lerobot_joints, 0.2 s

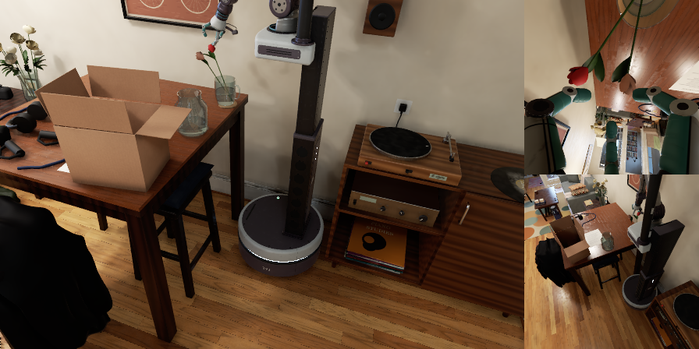R joints 11 39 132 -20 -79, 439 -73 1224, 46 -9 -88, 35 93 9, 56, tips 0 -34 115, 30 17 115, -30 17 115. Torso joints 983. Camera -369 1528 1729, 25 -77 -59, -94 -33 3
{"j1.pos": 11.1, "j2.pos": 38.9, "j3.pos": 132.4, "j4.pos": -19.6, "j5.pos": -79.4, "grip.pos": 47, "thumb_x.pos": 0.0, "thumb_y.pos": -34.2, "thumb_z.pos": 114.7, "index_x.pos": 30.1, "index_y.pos": 17.4, "index_z.pos": 114.9, "middle_x.pos": -29.8, "middle_y.pos": 17.2, "middle_z.pos": 114.6, "t1.pos": 982.7}

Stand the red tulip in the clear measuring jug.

{"done": true}
